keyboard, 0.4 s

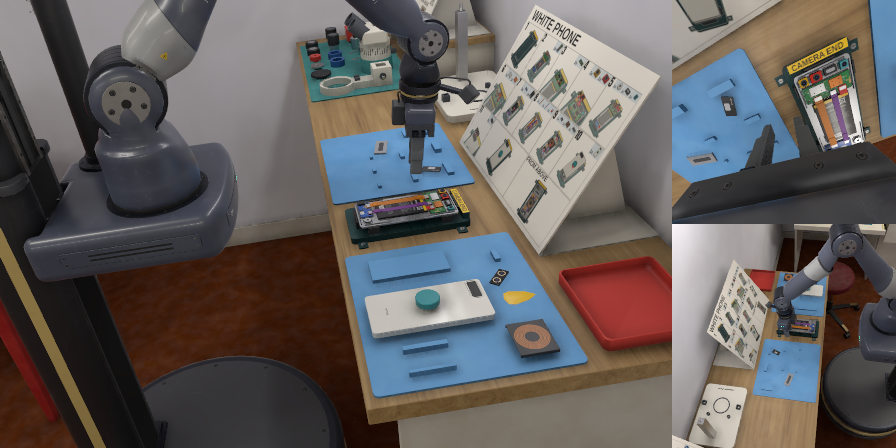R 83 522 1006, -10 100 0, -3 0 -100, 30. Base. Camera 593, -6 53 84, 99 12 0

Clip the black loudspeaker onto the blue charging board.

> d31 f19 w71 i1 e9 j6 z2
